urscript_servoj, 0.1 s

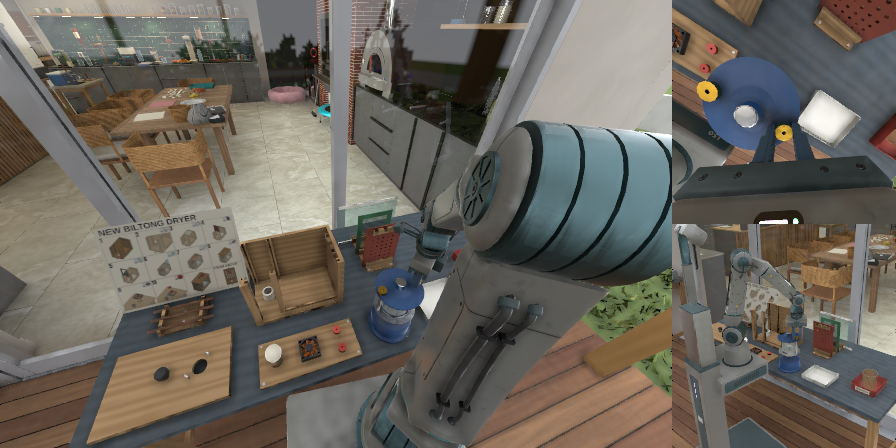R joints 51 4 23 132 -2 44 109, 353 -162 217, 0 1 -100, 70 -72 0, 23. Torso joints 498. Base. Camera 6 135 758, 75 -14 -65, -18 -98 0
servoj([0.8896, 0.0718, 0.3944, 2.3021, -0.0292, 0.7724, 1.8944])
rq_move(203)
set_torso([0.498])
set_base([0.000, 0.000, 0.0000])

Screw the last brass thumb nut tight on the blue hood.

servoj([0.8868, 0.0749, 0.3939, 2.3019, -0.0284, 0.7693, 1.9157])
rq_move(254)
set_base([0.000, 0.000, -0.0003])
